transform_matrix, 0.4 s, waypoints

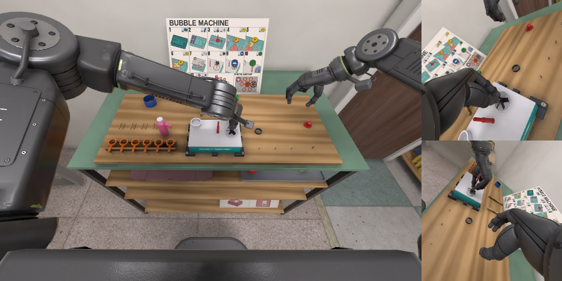R 538 -288 161, 0 0 -100, 36 93 0, 44, tips 12 11 104, 20 68 105, 6 68 106, -8 34 55, -18 33 50. L 487 -74 103, 0 0 -100, -89 45 0, 0, tips 13 -34 105, 20 -42 105, 5 -42 106, -8 -34 56, -18 -33 50. Base. Head 0 54. Camera 127 -2 523, 58 0 -82, 0 -100 0
right matrix: -0.932 0.362 0.001 0.538 0.362 0.932 0.002 -0.288 -0.001 0.002 -1.000 0.161; gripper: 0.044; thumb: 0.012 0.011 0.104; index: 0.020 0.068 0.105; middle: 0.006 0.068 0.106; ring: -0.008 0.034 0.055; little: -0.018 0.033 0.050
left matrix: -0.454 -0.891 -0.001 0.487 -0.891 0.454 -0.001 -0.074 0.002 0.000 -1.000 0.103; gripper: 0.000; thumb: 0.013 -0.034 0.105; index: 0.020 -0.042 0.105; middle: 0.005 -0.042 0.106; ring: -0.008 -0.034 0.056; little: -0.018 -0.033 0.050
base: 0.000 0.000 0.000
head: 0.002 0.951

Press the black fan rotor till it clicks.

right matrix: -0.932 0.362 0.001 0.538 0.362 0.932 0.001 -0.287 -0.001 0.002 -1.000 0.161; index: 0.020 0.067 0.105; ring: -0.008 0.034 0.054; little: -0.018 0.033 0.049
left matrix: -0.454 -0.891 -0.001 0.486 -0.891 0.454 -0.001 -0.074 0.002 0.000 -1.000 0.087; thumb: 0.013 -0.042 0.102; index: 0.019 -0.035 0.103; middle: 0.005 -0.036 0.104; ring: -0.008 -0.034 0.052; little: -0.018 -0.033 0.047
base: 0.000 0.000 0.001
